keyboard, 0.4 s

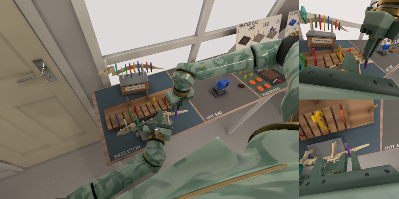R 127 528 361, 1 100 0, 92 -1 39, 14. L 48 523 330, 17 15 97, 98 0 -17, 0. Base. Head -28 52. Camera 643, 0 79 62, 100 0 0

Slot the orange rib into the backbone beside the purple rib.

R> a16 r13 w43 z10
